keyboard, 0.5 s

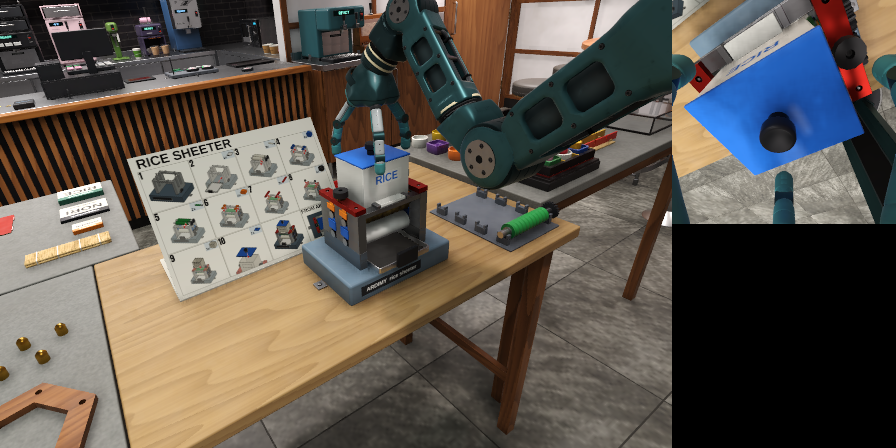R 54 260 744, 0 100 0, 89 0 -45, 141, tips 0 -79 153, 68 40 153, -68 39 153. Base. Camera 1311, -3 48 87, 100 7 0

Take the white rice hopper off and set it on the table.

> f18 x15 thumb 0 1 0
